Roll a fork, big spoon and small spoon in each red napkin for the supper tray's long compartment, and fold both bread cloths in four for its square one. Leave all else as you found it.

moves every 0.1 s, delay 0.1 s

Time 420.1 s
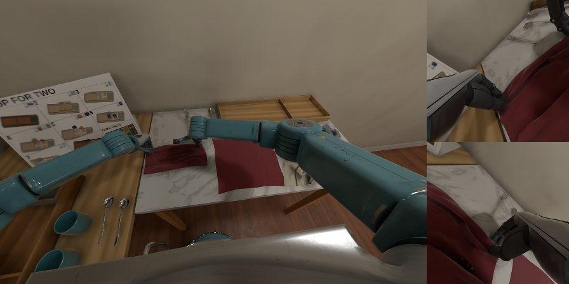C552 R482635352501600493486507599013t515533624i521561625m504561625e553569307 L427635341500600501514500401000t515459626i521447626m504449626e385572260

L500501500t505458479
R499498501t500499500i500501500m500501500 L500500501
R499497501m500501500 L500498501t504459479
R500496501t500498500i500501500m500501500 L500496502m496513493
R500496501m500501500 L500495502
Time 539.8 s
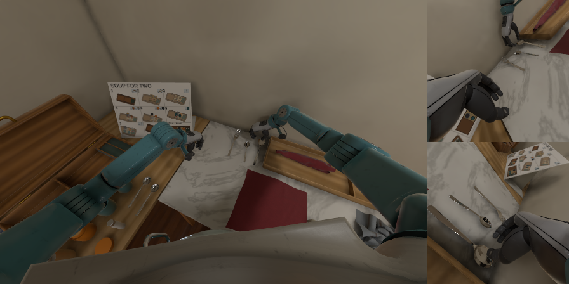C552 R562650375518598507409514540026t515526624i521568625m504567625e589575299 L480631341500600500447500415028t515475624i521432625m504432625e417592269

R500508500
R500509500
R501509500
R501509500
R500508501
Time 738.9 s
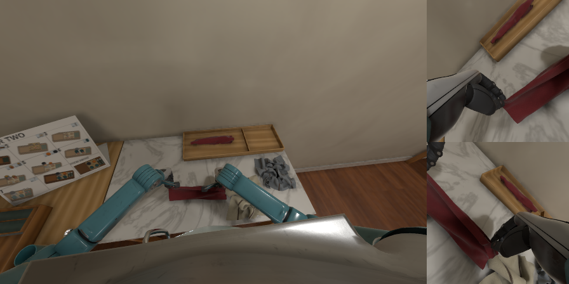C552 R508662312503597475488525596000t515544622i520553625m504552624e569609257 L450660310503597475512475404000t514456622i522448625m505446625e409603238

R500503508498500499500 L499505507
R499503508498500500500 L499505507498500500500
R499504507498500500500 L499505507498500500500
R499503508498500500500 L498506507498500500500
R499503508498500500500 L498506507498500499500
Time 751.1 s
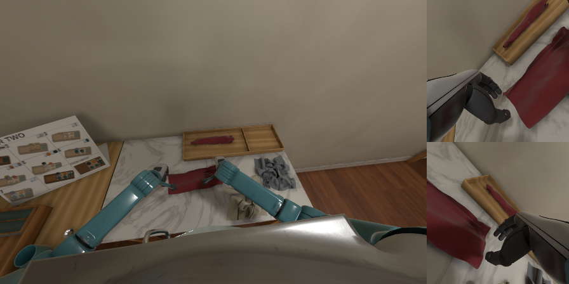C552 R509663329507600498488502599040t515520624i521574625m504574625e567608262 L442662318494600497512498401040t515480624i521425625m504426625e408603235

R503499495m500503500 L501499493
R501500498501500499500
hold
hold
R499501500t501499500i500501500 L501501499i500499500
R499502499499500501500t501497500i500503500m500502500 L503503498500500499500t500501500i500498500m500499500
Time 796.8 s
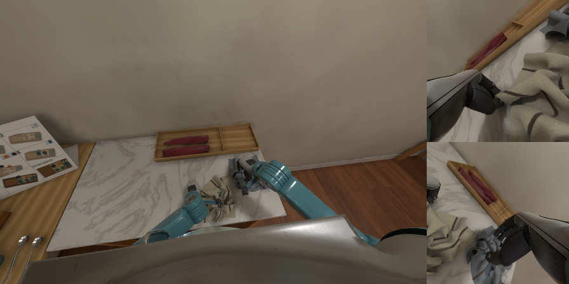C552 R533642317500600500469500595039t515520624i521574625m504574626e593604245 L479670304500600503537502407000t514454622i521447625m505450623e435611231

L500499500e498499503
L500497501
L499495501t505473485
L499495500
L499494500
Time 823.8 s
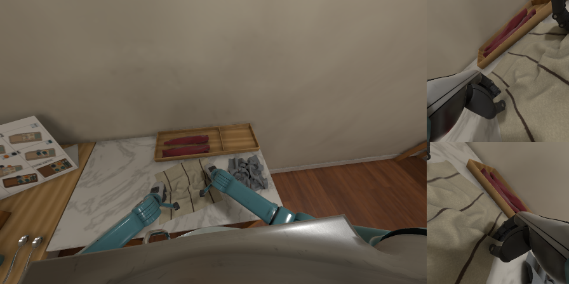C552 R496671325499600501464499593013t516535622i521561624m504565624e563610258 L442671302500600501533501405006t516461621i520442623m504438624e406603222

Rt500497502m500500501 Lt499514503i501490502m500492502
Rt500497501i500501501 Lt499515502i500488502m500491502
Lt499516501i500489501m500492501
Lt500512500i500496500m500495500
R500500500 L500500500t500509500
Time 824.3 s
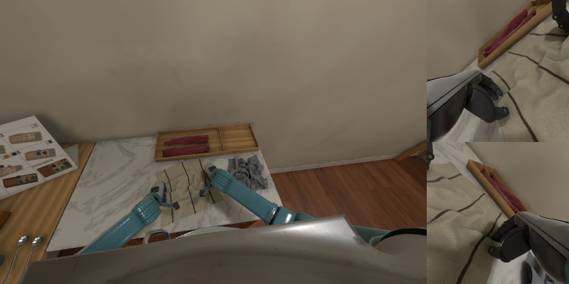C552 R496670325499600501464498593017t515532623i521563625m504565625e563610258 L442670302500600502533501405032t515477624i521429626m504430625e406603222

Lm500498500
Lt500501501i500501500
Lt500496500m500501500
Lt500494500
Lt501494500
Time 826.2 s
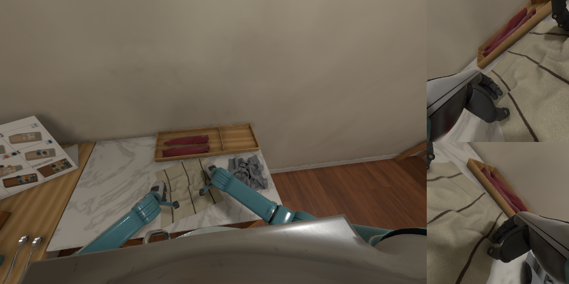C552 R496670325500600500464501593020t515530624i521564625m504565625e563609259 L442670302500600500532500405031t515475624i521430625m504429625e406603223

Lt501483495i499511497m500506498
Rt500499501i501501501 L500500501t501487496i500509498m500506499
L500500502t501495499i500505499
R500501500 Lt500502502i500500501m500501501
Lt499504502i500499501
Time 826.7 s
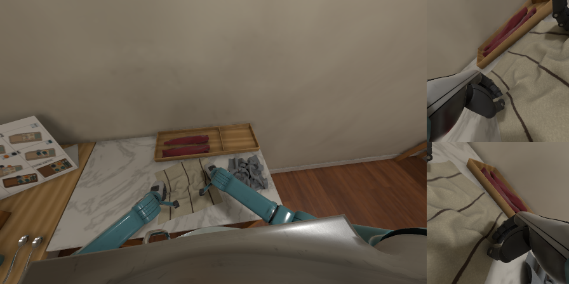C552 R496670325500600500464500593021t515529625i522565626m504565625e563609259 L442671303500600500533500405002t517456620i521442623m504437623e406603224

Ri500501500 L500500501t499507502i500497501m500499501
Ri499501500 L499500502t499511503i500495502m500498501
Lt499512503i500494502m500497501
Rt500502499i500499499 Lt499507502i500497501m500499501
Ri500498499m500498500 L500501500t500503501i501497501m500500501
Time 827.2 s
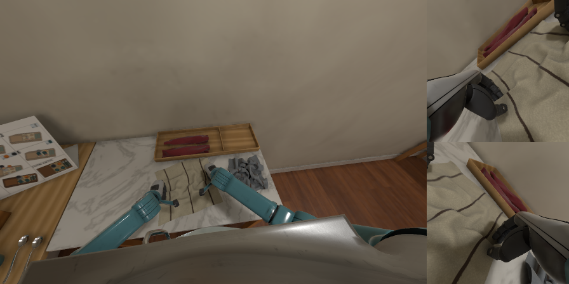C552 R496670325500600500464500593021t515529625i521565626m504565625e563609259 L442670304500600500533500405017t515469624i521438625m504435625e406603224

R499501501t500503499m500500501 L500501501
R499501502t500507498i500496499m500499499
Rt501515496i500491498m500497499 Lt500499500i500501500m500502500
R500501501t502524491i499485495m500493497 L499502501t501492498i499504499m500502499
Rt503526488i499483493m500492496 Lt502484495i499509497m500504498
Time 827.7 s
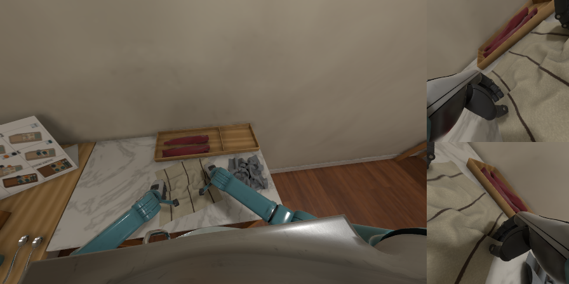C552 R496671325500600500464501593005t516540622i521558624m504562624e562609259 L442670304500600500533500405018t515470624i521437625m504437625e406603224

R499500501t502518492i499488495m500493497 Lt502481494i499511496m500505498
Rt502512495i500490496m500498500 Lt501488496i500507498
Rt502508497i500492498 Lt500494498
Rt501504499i500494499m500500501 L500500500t500496499i500504499m500501500
Rt500501500i499496499m500501501 Lt500499500i500502500m500500501
Rt500499501i499498499m500502501 Lt499501501i500501500
Rt500497502i500499500m500502502 Lt499504502i500499501m500499501
Rt500496502
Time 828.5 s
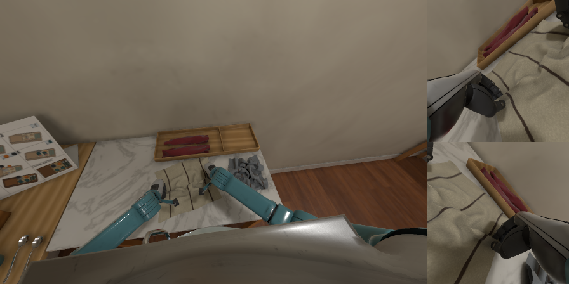C552 R496671326500600500464501593000t515543621i521557624m504558623e562609260 L442670304500600500533500405001t516459622i521443624m504441624e406603224

Ri500500501m500501501
Lm500500501
Lt500501501
Rt500498500i500501500 Lt500502501
Rt500498501
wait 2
Rt500499500 L500501501
R500500501t500500501i500499501m500498501 Lt500499501i500500501m500502501
Rt500503501i500497501m500496501 L500501501t500497501i500502501m500504501
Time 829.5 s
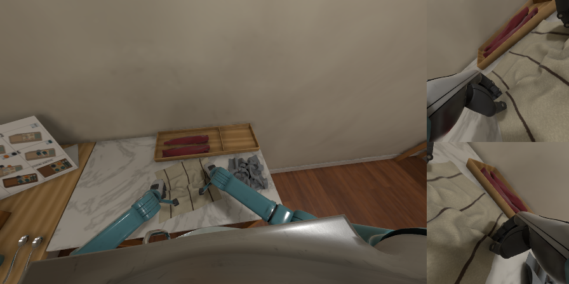C552 R496670326500600500464501593004t515539624i521557625m504559625e562609260 L441670305500600500533500405005t515462624i521442625m504442625e406603225

Ri500496500m500496500 L500501501t500496500i500503500m500505500
Rt500505500i500494500m500495500 Lt500494500i500505500m500506500
Rt500507500i500494500m500494500 Lt500493500i500505500m500506500
Ri500493499 Lt500496500i500506500m500506500
Rt500503499i500496499m500494500 Lt500498499i500508499m500502499
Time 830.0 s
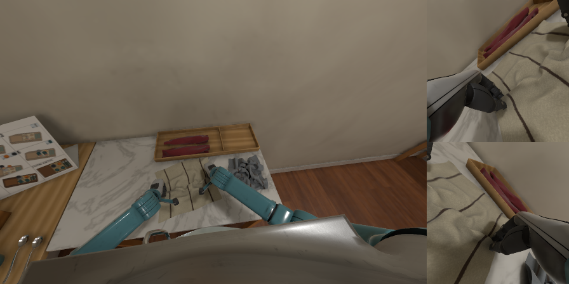C552 R496670326500600500464500593000t515540626i521554627m504553626e562609260 L441670305500600500533500405000t515460626i521445626m504447626e406603225

Rt501512496i499489496m500494498 Lt500494498i500505498m500503498
Rt502526490i498481492m501490495 Lt501477493i499512495m501507496
Rt504539482i497474487m501487492 Lt503464486i498519491m501512494
Rt505542480i497472486m502486492 Lt505456479i497525487m501515492
hold
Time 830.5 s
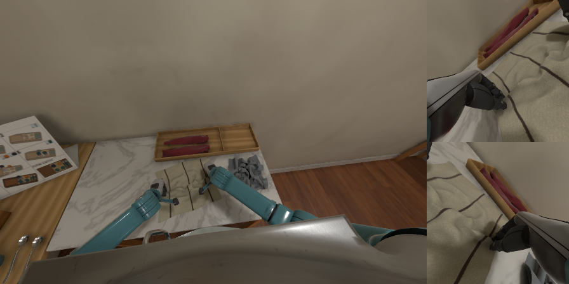C552 R496670326500600500464500593000t515542626i521552626m506551627e562609260 L442670305500600500533500405000t515460626i521446626m504447627e406603225

hold
hold
hold
Rt505540480
hold
hold
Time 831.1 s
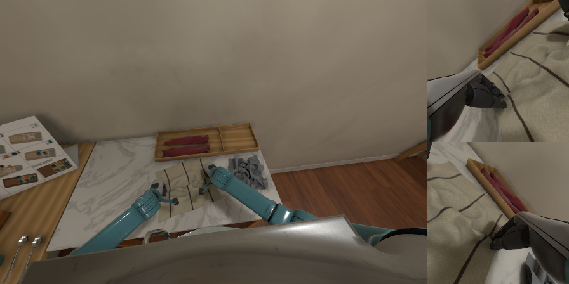C552 R496670326500600500464500593000t515543626i522552626m502548625e562609260 L441670305500600500533500405000t516459626i522446626m506447627e406603225

hold
R500501500 L500502500
R500499500 L500501500
R501497500 L499498500
R501495500 L499496500
R500493500 L499494500
R500493500 L500493500
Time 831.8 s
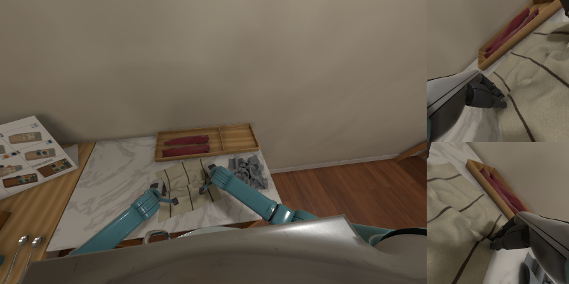C552 R496669326500600499464501593000t515543625i522552626m502548625e563609260 L441669305500600500533500405000t516459626i522446626m506446627e406603225

R501493500500501500500 L500492500
R501492501 L499493500
R501493500 L499493500
R500492500 L500492501
R501492500501501500500 L500491501
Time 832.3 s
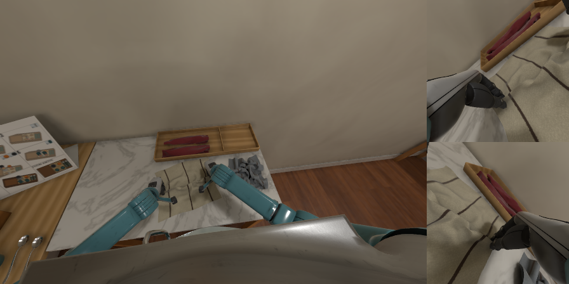C552 R497665326500600500465501594000t515543625i522552626m502548625e563609259 L441665305500600500533500405000t516459626i522446626m506446627e405602224

R502491500501502500500 L500490502501501500500
R503489500500502500500 L501490503501502500500
R503488500500502500500 L501489504500502500500
R503488500500502500500e505499503 L501488504500502500500
R503488500500502500500e507498506 L501487504500502500500
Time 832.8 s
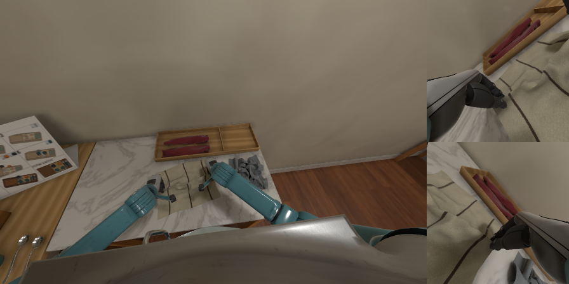C552 R498660326500600500468500595000t515543625i522552626m502548625e564609259 L441660306500600500531500405000t516459626i522446626m506446627e403601225

R503488501500502500500e507498507 L501488504500502500500
R503489500e506498506 L502488504
R503489500499502500500e504498504 L502489504500502500500
R502489500500502500500 L501489503
R502492500 L500492502500501500500
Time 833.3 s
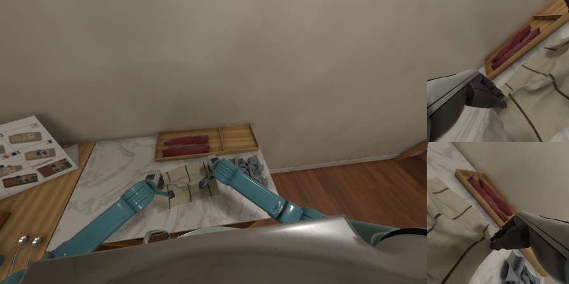C552 R499653326500600500471500596000t515543625i522552626m502548625e567608261 L442653308500600500527500404000t516459626i522446626m506446627e402600227

R502495500500501500500 L500495501500501500500
R501497500 L501498501
hold
hold
hold
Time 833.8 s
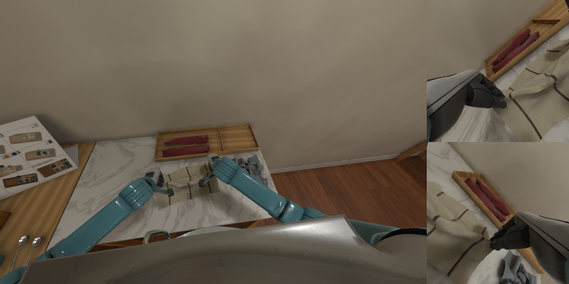C552 R500651326500600500472500596000t515543625i522552626m502548625e568608262 L442651309500600500526500403000t516459626i522446626m506446627e401600228

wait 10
R501499500 L500499501
R502498501500501500500 L500498502500501500500
R503496502 L501495504
R503494503501502500500 L502493507501502500500
R505492505502502500500 L503492509501502500500
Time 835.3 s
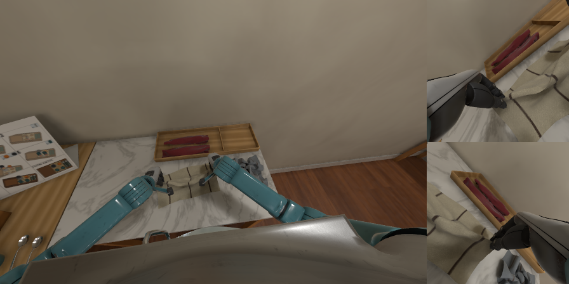C552 R501650326500600500473500596000t515543625i522552626m502548625e568608262 L443650310500600501525501403000t516459626i522446626m506446627e401600229

R505491505501503500500 L504491509501502500500
R506491505501503500500 L504491509501503500500
R505490505501503500500 L503490510502503501500e498498510
R506491505501502500500 L503491510502503501500
R505491505501502500500 L503491510501502500500
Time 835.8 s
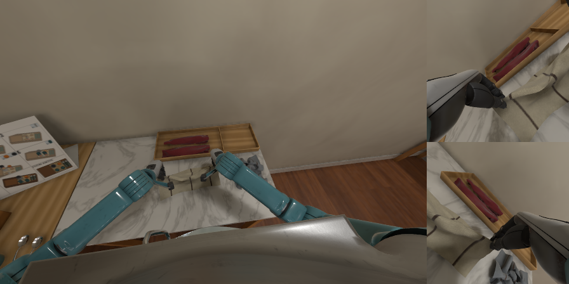C552 R504644330500600503478497598000t515543625i522552626m502547625e569608262 L444644316499600504520504402000t516459626i522446626m506446627e401599234

R506491504502503500500 L503491509501502500500
R505490504502503501500 L503490509501502500500
R505491504501503500500 L503490509501503500500
R505491505501502500500 L503490510502502500500
R505491505501502500500 L503491510502502500500
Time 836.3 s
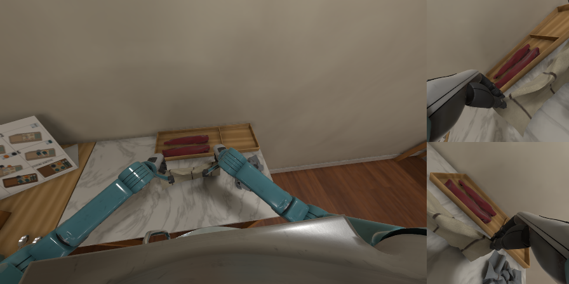C552 R506640332500600505482495598000t515543625i522552626m502547625e569608263 L446640320499600505516505401000t516459626i522446626m506446627e401599238

R505491504501502500500 L503492509
R504491503502502500500 L503492509501501500500
R504492503502502500500 L503492508501502500500
R503493503501502501500 L503492508502502500500
R503493504501502501500 L502493507
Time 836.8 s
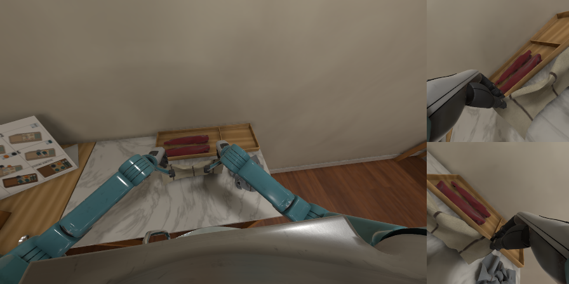C552 R509635334499600508486492599000t515543625i522552626m502547625e570607264 L447635325499600508513508401000t516459626i522446626m506446627e402598242

R502495503 L502495505
R501497501 L501497503
R501499500500501500500
hold
hold
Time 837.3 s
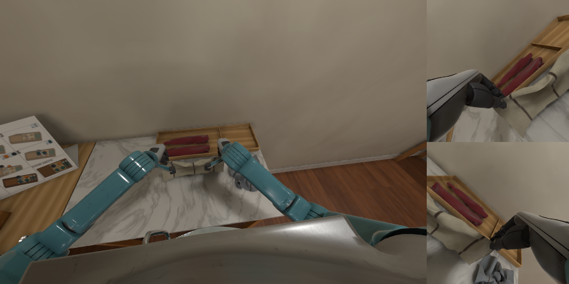C552 R509633335499600509488491599000t515543625i522552626m502547625e570607264 L448633327500600509513509401000t516459626i522446626m506446627e403598244

L500500500
hold
hold
hold
hold
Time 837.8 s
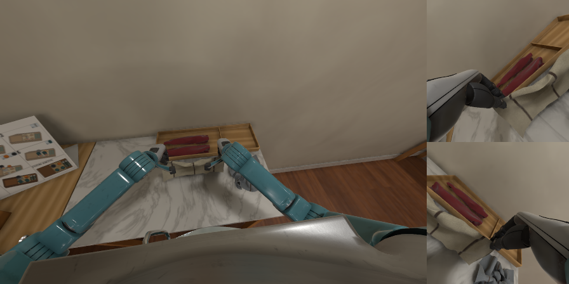C552 R509633335499600509488491599000t515543625i522552626m502547625e570607264 L448633327499600509513509401000t516459626i522446626m506446627e403598244

R499501501 L500501500
R499503501 L499503501501500501500
R499505502501500500500 L499506502
R499507503 L499508503501501500500
R499509502502500500500 L499508502502501500500
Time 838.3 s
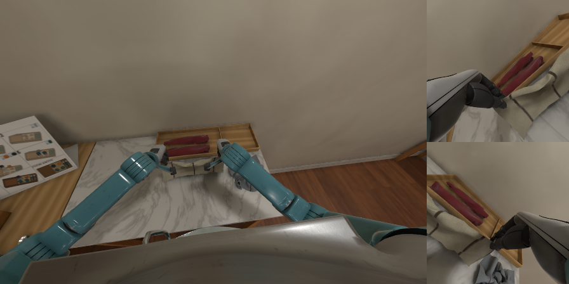C552 R509635335499600509488491599000t515543625i522552626m502547625e569607264 L448635328499600509513510401000t516459626i522446626m506446627e403598244

R499509499502500500500 L499509499502500500500
R500508495503500501500 L500509495503500500500
R501508491504500501500e508501490 L501508491503500500500
R502508489504500500500 L501508489504500501500
R502509488504500500500 L501509488504500501500
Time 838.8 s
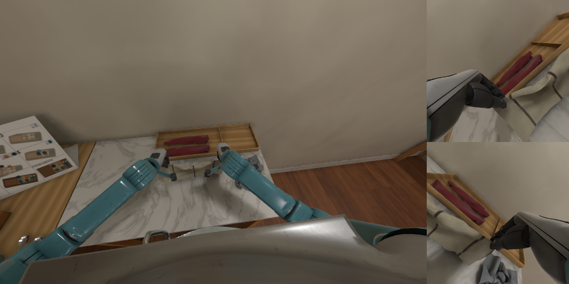C552 R509639333498599514488486598000t515543625i522552626m502547625e571608261 L448639326498599514512514402000t516459626i522446626m506446627e403599240

R501509488504500501500 L501509488504500500500
R501510488504500501500 L502509488504500500500
R501510489503500501500 L502509488503500501500e498501488
R501510489503500500500 L502510488503500501500
R501510488503500500500 L501510489503500500500
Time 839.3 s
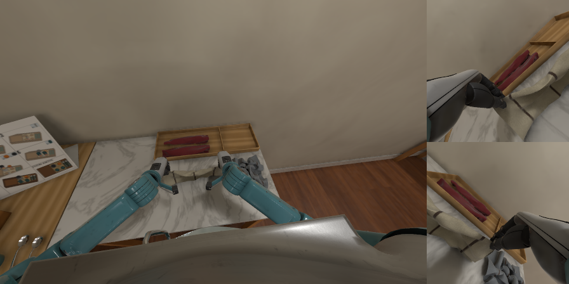C552 R510644328497598521488479597000t515543625i522552626m502547625e575609253 L448644320497598521512521403000t516459626i522446626m506446627e403600232

R501510488503500500500 L501510488503500500500
R502510488503500501500 L501510488503500500500
R502510489503500501500 L502511489503500500500
R502510489503500500500 L502510490503500501500
R501510489503501500500 L501511489503500501500
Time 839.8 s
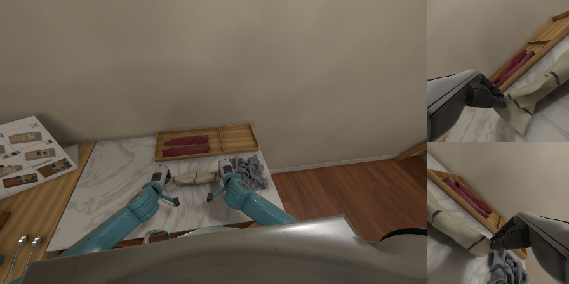C552 R510649322496596526488474596000t515543625i522552626m502547625e577609246 L449650314497596526512527404000t516459626i522446626m506446627e403601225

R501511489503501500500 L501511489503500500500
R501511490503500500500 L500512490503500500500
R501511490503500501500 L500511490503500500500
R501511490503500501500 L501512490503500500500
R501511490503500500500e503499493 L501511491503499501500
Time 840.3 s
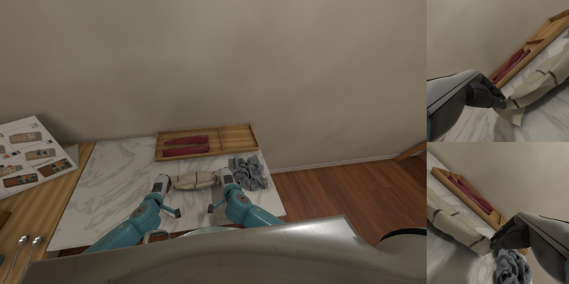C552 R511655316496595531489469594000t515543625i522552626m502547625e578609240 L450655308496595532511532406000t515460626i522447626m506447627e405602218

R501511490503500500500 L501511490503500501500
R502510490503500500500 L501510490502500500500
R501510491503500501500 L501510491502500500500
R501509492503500501500 L501510491503500500500e503500494
R501510491502500500500 L501510491503500500500
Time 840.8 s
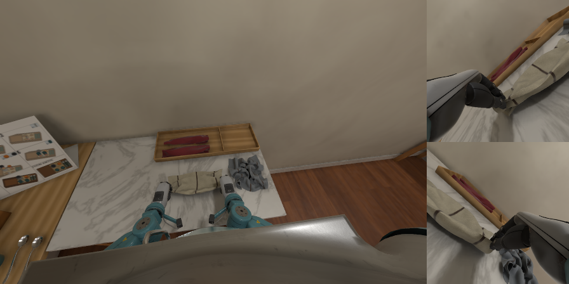C552 R512661311495593537489463592000t515543625i522552626m502547625e579609235 L451661303496593537511537408000t515460626i522447626m506447627e408602212

R501509491502500500500 L501509491503500500500
R501509491503500500500 L501509492
R501509492 L501509493502500501500
R500508493502500501500 L501508493502500501500
R500507494 L501507493
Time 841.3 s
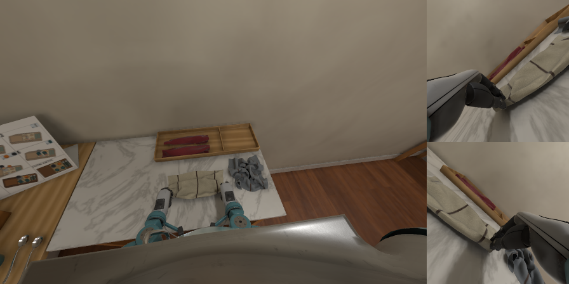C552 R512665307495591540489460591000t515543625i522552626m502547625e579608232 L451665299495591540511541409000t515460626i522447626m506447627e409602209

R501506494501500500500 L501506494501500500500
R501506494 L501506494
R501506495501500500500 L500505495501500500500
R500504496 L500504496
R500502498 L500503498
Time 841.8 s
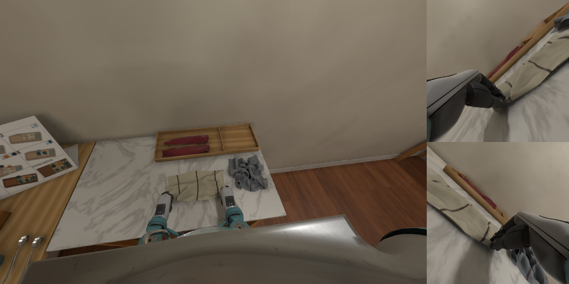C552 R513669304495591542489458590000t515543625i522552626m502547625e579608230 L451669296495591542511542410000t515460626i522447626m506447627e411602207

hold
L500500500
hold
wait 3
R501500500
hold
